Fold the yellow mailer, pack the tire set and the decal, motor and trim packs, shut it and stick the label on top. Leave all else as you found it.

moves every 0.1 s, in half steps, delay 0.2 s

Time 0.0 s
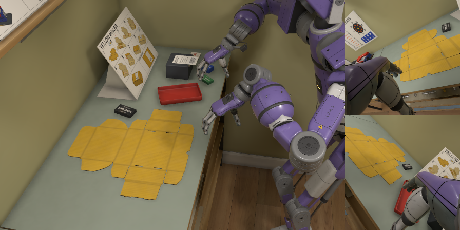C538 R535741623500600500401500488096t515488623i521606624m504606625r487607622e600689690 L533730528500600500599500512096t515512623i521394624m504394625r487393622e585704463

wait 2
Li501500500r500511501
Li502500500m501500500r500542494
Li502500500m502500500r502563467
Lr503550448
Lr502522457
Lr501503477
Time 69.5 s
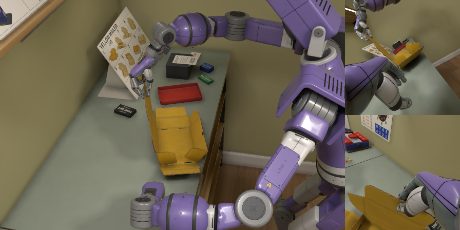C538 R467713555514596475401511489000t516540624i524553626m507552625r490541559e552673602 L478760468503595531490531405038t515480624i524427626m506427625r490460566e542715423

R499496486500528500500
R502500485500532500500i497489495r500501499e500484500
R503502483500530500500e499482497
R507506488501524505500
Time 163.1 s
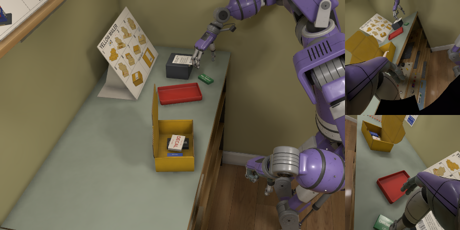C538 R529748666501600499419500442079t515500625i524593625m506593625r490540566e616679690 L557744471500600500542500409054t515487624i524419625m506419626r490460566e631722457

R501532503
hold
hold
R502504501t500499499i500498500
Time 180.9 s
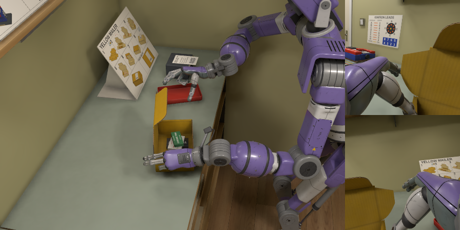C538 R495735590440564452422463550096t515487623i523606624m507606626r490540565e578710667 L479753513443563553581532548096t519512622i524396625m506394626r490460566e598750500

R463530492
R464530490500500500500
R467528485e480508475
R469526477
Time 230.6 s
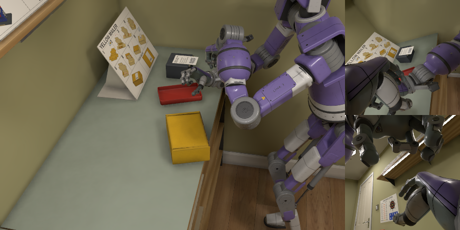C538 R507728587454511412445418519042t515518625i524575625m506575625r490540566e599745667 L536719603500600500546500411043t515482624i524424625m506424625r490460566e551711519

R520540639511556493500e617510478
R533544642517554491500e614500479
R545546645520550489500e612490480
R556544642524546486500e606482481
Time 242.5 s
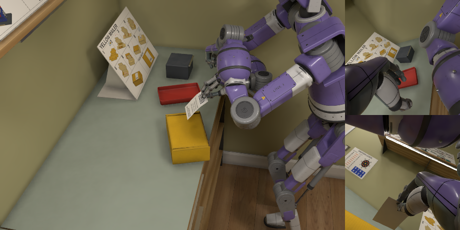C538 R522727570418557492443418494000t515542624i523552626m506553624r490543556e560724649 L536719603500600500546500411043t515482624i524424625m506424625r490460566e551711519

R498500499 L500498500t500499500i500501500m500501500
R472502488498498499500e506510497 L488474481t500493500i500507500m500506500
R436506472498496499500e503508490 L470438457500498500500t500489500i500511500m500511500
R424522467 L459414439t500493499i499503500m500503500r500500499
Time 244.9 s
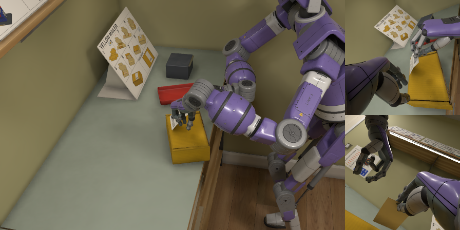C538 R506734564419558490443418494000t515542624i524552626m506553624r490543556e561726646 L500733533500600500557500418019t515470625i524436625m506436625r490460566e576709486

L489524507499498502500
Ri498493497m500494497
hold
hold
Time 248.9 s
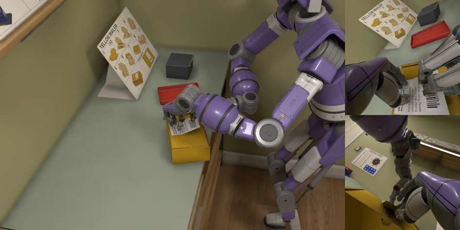C538 R512751564420557484444418489016t515529624i524561625m507561625r490540566e567731649 L493756563499600501559501419020t515471624i523436625m507436625r490460566e567722504

R517502503t500502500
R520502502 Lt500497500m500499501
R514500504 Lt500493498i500502499m500502499r500500498
R514500504 Lt501488497i500505499m500505498r500500497
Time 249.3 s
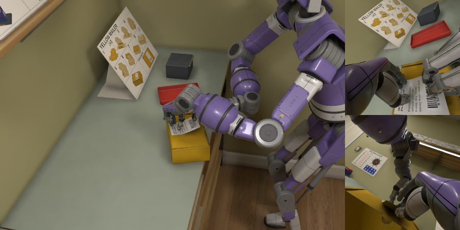C538 R515751564420557484444418489014t515531625i524561625m507561625r490540566e567731650 L493756563499600500559501419021t515471624i523433625m506436625r490460566e567722504

R518502506 Lt501487496i500506499m500506498r500500497
R520502505 Lt501486496i499505499m500505498r500500497
R520500505 Lt499509502i500499501m500495502r500500499
R514498504 Li501497502r500500504
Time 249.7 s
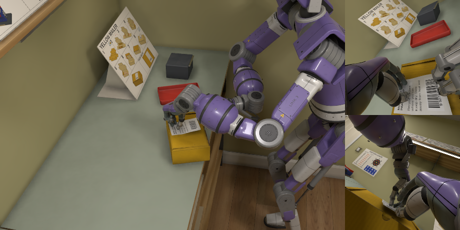C538 R518751565420557484444418489014t515532625i524561625m507561625r490540566e568733651 L493756563499600500559501419009t516462622i523437624m506440623r490460563e567722505

Lt499511503r500500504
R500502500 Lt500507502i501496502m500496502
hold
Lt500506502m500496502
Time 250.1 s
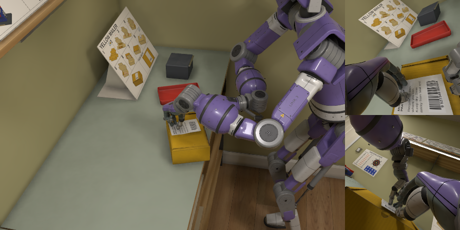C538 R522751566420557484444418489014t515532625i524561625m507561625r490540566e570733651 L493756563499600501559501419014t515467623i523438625m506438624r490460565e567722505

Li501495502
R498498508 Lt500506501
R498490538e494486538 L504516498t499507501m500496501
R496484570e495478569 Li501494501m500496501
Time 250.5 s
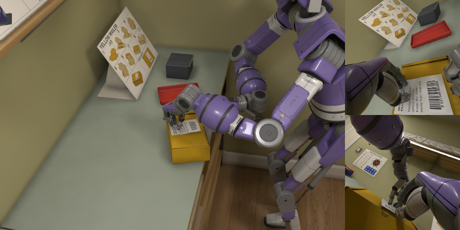C538 R522751566420557484444418489014t515532625i524561625m507561625r490540566e570734651 L493756563499600501559501419016t515468624i523438625m506437625r490460566e567722504

R489486586e500472583 Lt499505501
R482490587e507470583 L504512498
R475492587e512464583 L503494495i502494501
R475492590e514460583 L513482494
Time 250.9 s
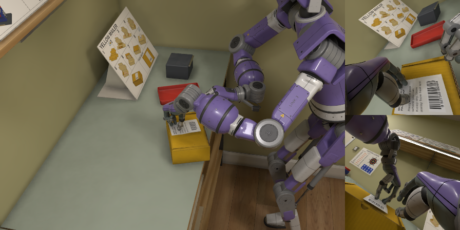C538 R521748580420558484443418489014t515532625i524561625m507561625r490540566e569730664 L493756562499600500559501420021t515472625i523437626m506435625r490460566e567722504

R476492588e517458577 L538480502t500499500i500499500m500500501
R481494577e519462567 L557494506t501496499i499503499m500502499e532502470
R488496544 L541510505i499504499
R496500514 L515522502m500502499
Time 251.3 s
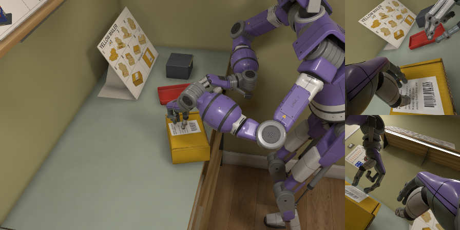C538 R516747599420558484443418489014t515532625i524561625m507561625r490540566e572721681 L498753562500600500559500419027t514474625i525432626m506433626r490460566e569722502

L500526500
L498518499
L500512500
L501508498t500499500
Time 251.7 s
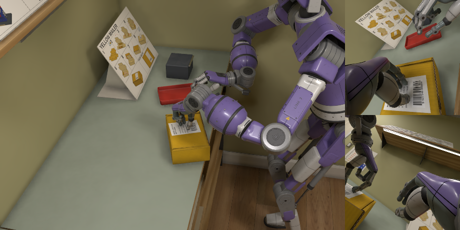C538 R515746603420557484444418489014t515532625i524561625m507561625r490540566e574718686 L502756563500600500559500419020t515471624i524436625m506436625r490460566e573723499

L503492499
L517480503
L551480509
L570496511
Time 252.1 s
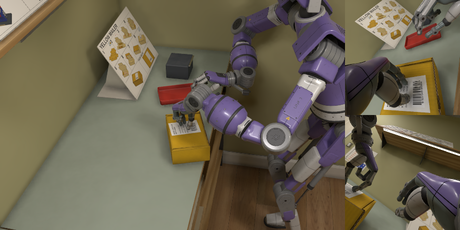C538 R515746603420558484443418489014t515532625i524561625m507561625r490540566e574719686 L502755563500600500559500419020t515471624i524435625m506436625r490460566e573723499

L550512506
L517520503
L500524500
L497520501
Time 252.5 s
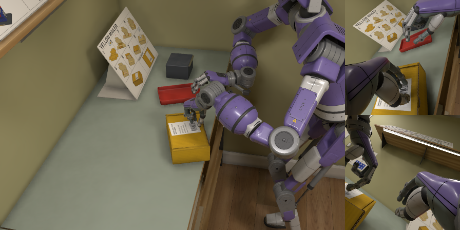C538 R515746603420557484444418489014t515532625i524561625m507561625r490540566e574718686 L513754564499600500559500419020t515471624i524435625m506436625r490460566e578723495

hold
hold
hold
hold
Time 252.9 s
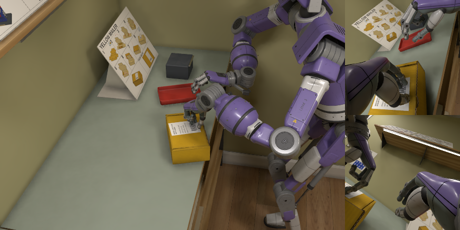C538 R515746603420557484444418489014t515532625i524561625m507561625r490540566e574718686 L513756564499600500559501419019t515471624i524436625m506437625r490460566e579724495

R499494506t500499500i500501501m500501500 L501484498t500501500i500497501m500497501
R497488512t500494500i500507501m500507500 L502458492t500508500i499491501m501490501
R497482517t500488500i500512500m500512500 L507440476t500513500i499487500m500486500
R498484515t500484500i500516500m500516500 L517446455t500513500i500488500m500488500
R498484515 L524456435
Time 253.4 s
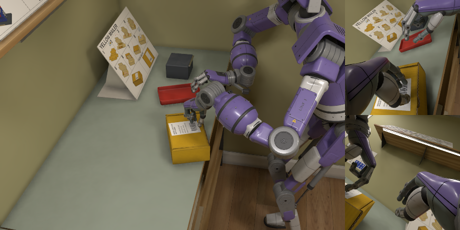C538 R515745603420558484443418489015t515532625i524562626m507562625r490540566e574718687 L513754564500600500559500419022t515471624i524434626m506435625r490460566e578723495

R498486515 L526464425
R499492509 L528468421
L529470419
R500500500 L529470419
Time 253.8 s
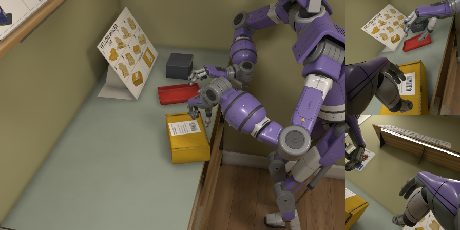C538 R515742607420558484444418489048t515515625i524578626m507579625r490540566e576715690 L517743551500600500559500419049t515485624i524421626m506421625r490460566e583715485

L526472427
L516480454
L506494482
hold
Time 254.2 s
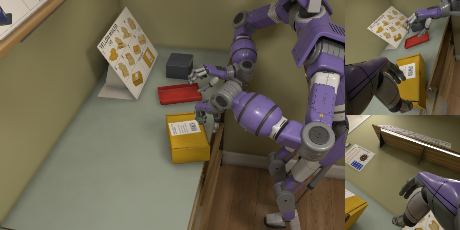C538 R515741607420557484444418489049t515515625i524579626m507579625r490540566e576715691 L523736535500600500559500419050t515486624i524421626m506421625r490460566e595703474

hold
hold
hold
L501500498
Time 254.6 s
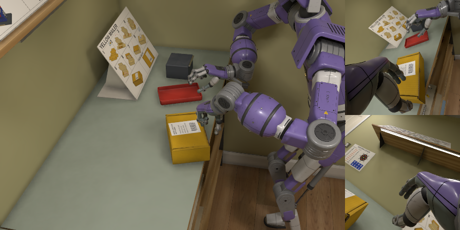C538 R514741608420558484444418489049t515515625i524579626m507579625r490540566e576715691 L523735533500600500559500419050t515486624i524421626m506421625r490460566e596701473

hold
hold
hold
hold
hold
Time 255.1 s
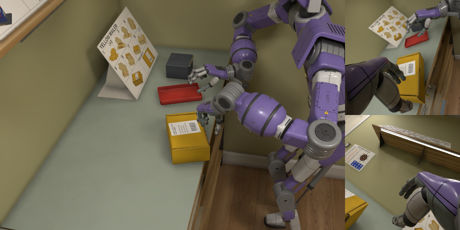C538 R514741608420558484444418489049t515515625i524579626m507579625r490540566e576715691 L524735532500600500559500419050t515486624i524421626m506421625r490460566e596701472

hold
hold
hold
hold
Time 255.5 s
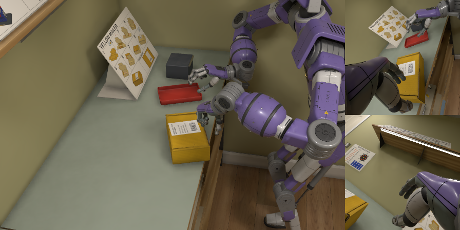C538 R514741608420558484444418489049t515515625i524579626m507579625r490540566e576715691 L524735532500600500559500419050t515486624i524421626m506421625r490460566e596701472

hold
hold
hold
hold
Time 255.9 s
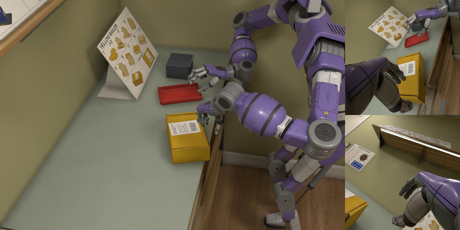C538 R515741608420558484444418489049t515515625i524579626m507579625r490540566e576715691 L524735532500600500559500419050t515486624i524421626m506421625r490460566e596701472

done
